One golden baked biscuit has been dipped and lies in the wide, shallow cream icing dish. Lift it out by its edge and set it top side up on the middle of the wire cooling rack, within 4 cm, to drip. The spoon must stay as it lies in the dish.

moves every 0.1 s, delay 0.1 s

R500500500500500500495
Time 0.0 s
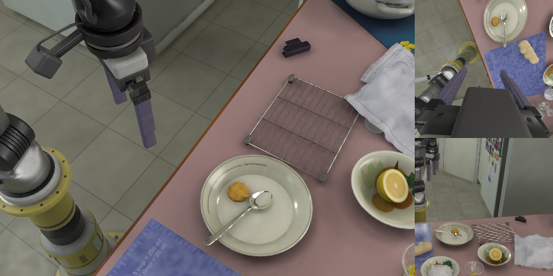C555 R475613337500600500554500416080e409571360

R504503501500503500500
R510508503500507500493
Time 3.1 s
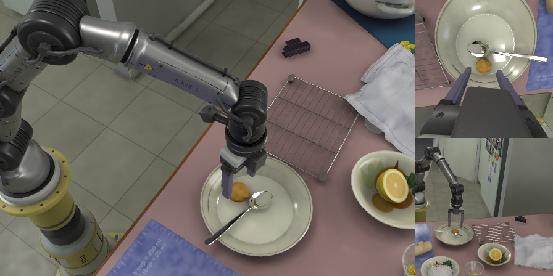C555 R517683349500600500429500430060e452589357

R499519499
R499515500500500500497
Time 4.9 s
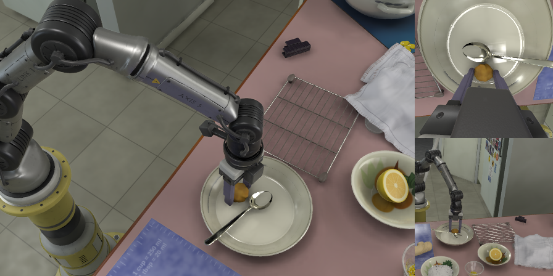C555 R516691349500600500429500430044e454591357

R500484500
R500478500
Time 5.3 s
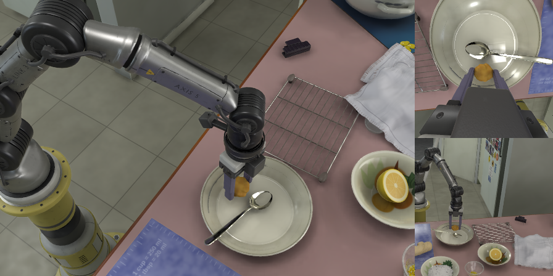C555 R516682349500600500429500430044e451588357

R500482500
R500488500
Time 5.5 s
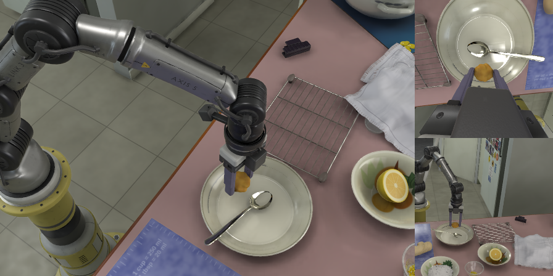C555 R516678349500600500429500430044e449587357

R500494500
hold
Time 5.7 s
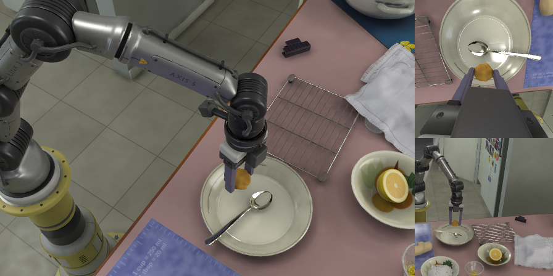C555 R516677349500600500429500430044e449587357

R500500500
hold
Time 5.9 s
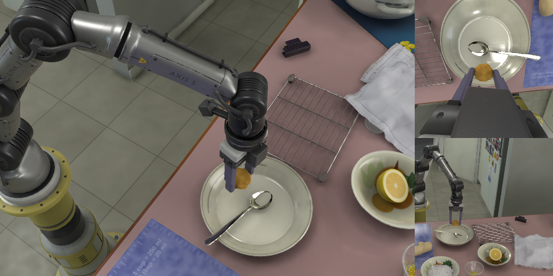C555 R516676349500600500429500430044e449587357

R501500502
R507499508
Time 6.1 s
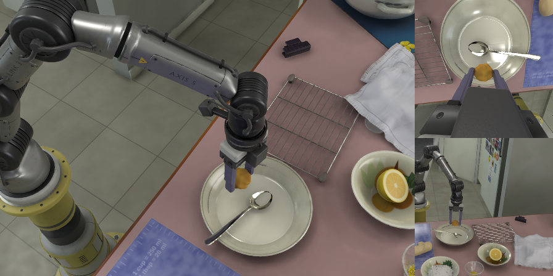C555 R517676349500600500429500430044e449587357

R514498516
R521498524
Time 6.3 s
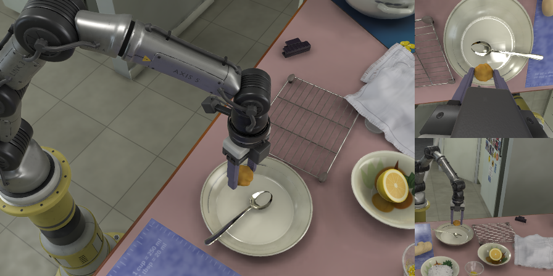C555 R518676351500600500428500430044e450587358

R527498530
R530498534
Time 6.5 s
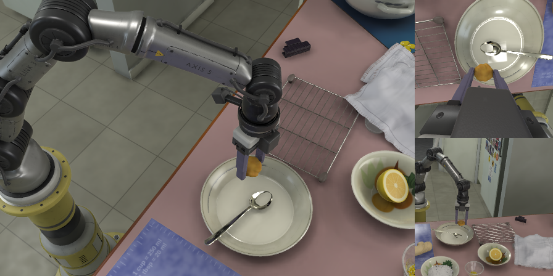C555 R524676357500600500429500430044e453589360

R531500536
R531501536
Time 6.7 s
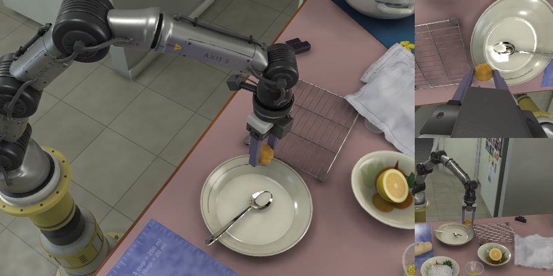C555 R532675367500600499429500430044e461595365

R531503536
R531505535
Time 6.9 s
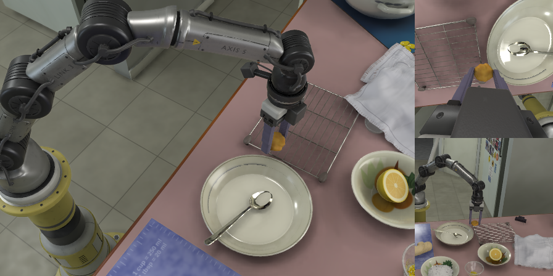C555 R537676372500600499429499430044e464598367

R531508535501500500500
R529512533
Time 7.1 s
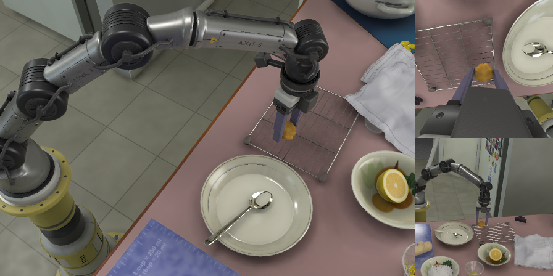C555 R544677380500600499429499430044e470604371

R526515529
R520517522
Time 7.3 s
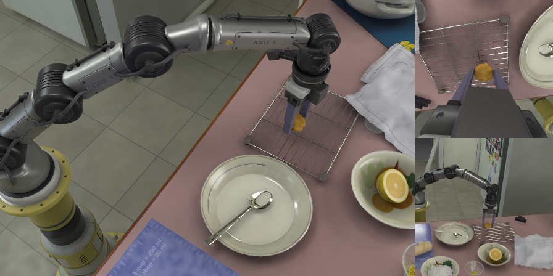C555 R550680387499600500428499430044e477613375

R514518516
R509516509
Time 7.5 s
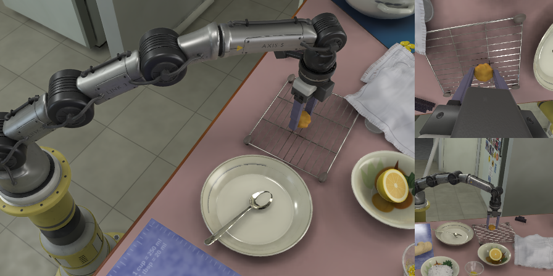C555 R554684391499600500428500430044e482621378

R505513505
R502508502
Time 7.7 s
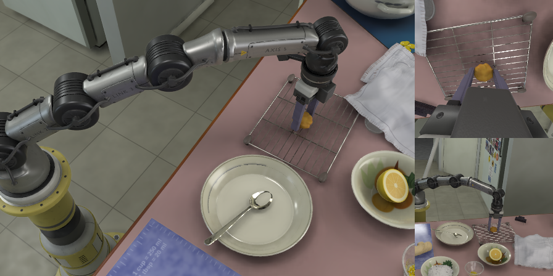C555 R555687393500600500428500430044e484626379

R500504500
R500501500
